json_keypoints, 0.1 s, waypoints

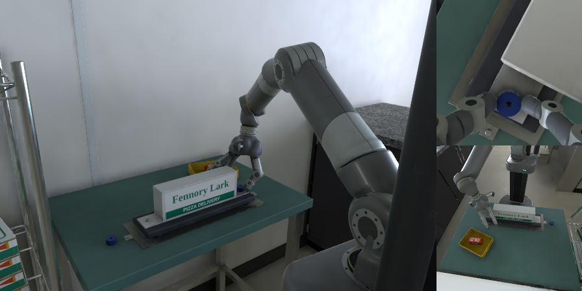R 676 -68 61, -13 22 -97, 84 55 1, 27, tips 0 -27 176, 30 125 157, 0 24 178, -30 125 157. Camera -266 528 591, 83 -45 -33, -47 -88 1
{"arm": {"points": [691.9, -93.7, 176.8, 656.1, -80.5, 60.6, 695.7, -54.6, 61.0], "thumb": [0.0, -26.7, 176.0], "index": [30.3, 125.0, 156.6], "middle": [0.0, 24.0, 178.0], "ring": [-30.3, 125.0, 156.7]}}

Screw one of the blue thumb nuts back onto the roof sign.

{"arm": {"points": [691.8, -93.7, 176.8, 663.7, -75.2, 60.7, 687.8, -59.6, 60.9], "thumb": [0.0, -13.3, 171.0], "index": [30.3, 120.0, 161.6], "middle": [0.0, 4.4, 170.0], "ring": [-30.3, 121.0, 160.7]}}
